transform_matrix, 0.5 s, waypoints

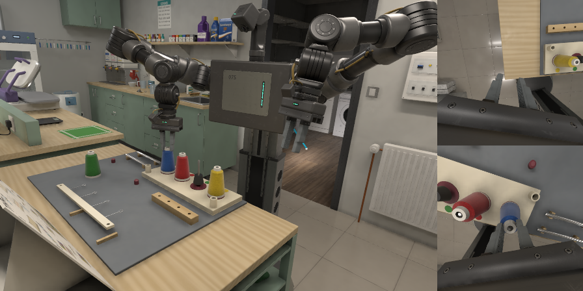R 378 -200 132, 0 0 -100, 32 -95 0, 25. L 472 310 266, 19 -10 -98, -48 -88 0, 30. Base. Camera 1160 506 476, -82 -49 -30, -53 85 4
right matrix: 0.948 0.319 0.001 0.378 0.319 -0.948 -0.001 -0.200 0.001 0.001 -1.000 0.132; gripper: 0.025
left matrix: 0.858 -0.479 0.186 0.472 -0.468 -0.878 -0.100 0.310 0.211 -0.001 -0.978 0.266; gripper: 0.030
base: 0.000 0.000 0.000

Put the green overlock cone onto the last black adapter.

right matrix: 0.948 0.319 0.001 0.379 0.319 -0.948 0.000 -0.200 0.001 0.001 -1.000 0.138; gripper: 0.044
left matrix: 0.857 -0.480 0.186 0.472 -0.469 -0.877 -0.101 0.310 0.212 -0.001 -0.977 0.266
